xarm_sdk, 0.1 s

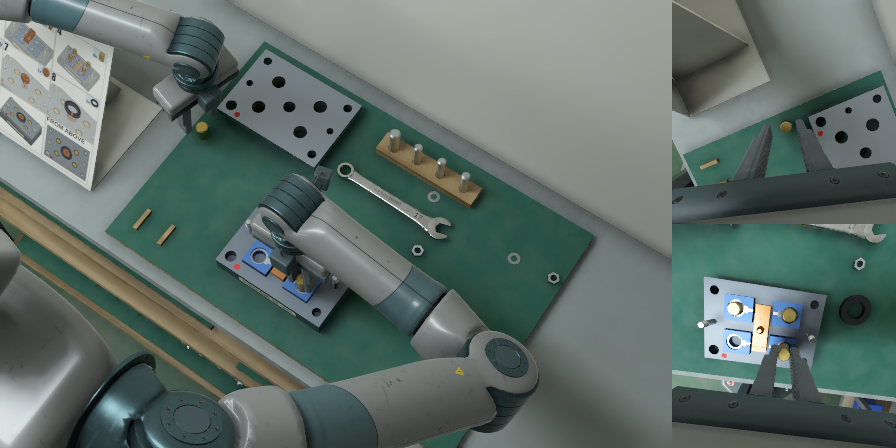R 435 -109 81, 0 0 -100, -1 -100 0, 19. L 571 198 78, 3 18 -98, 96 -26 -2, 39. Base. Camera -10 -527 1658, 32 25 -92, 57 -82 -3
right.set_servo_cartesian([435.5, -108.7, 81.1, 179.9, 0.2, -0.5])
right.set_gripper_position(128)
left.set_servo_cartesian([570.9, 198.2, 78.5, -178.9, -10.4, 74.5])
left.set_gripper_position(262)
base.move(0.0, 0.0, 0.0)

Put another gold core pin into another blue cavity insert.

right.set_servo_cartesian([435.5, -108.5, 66.1, 180.0, 0.0, -0.5])
right.set_gripper_position(68)
left.set_servo_cartesian([570.8, 198.0, 78.5, -178.9, -10.4, 74.5])
base.move(0.2, 0.0, 0.0)
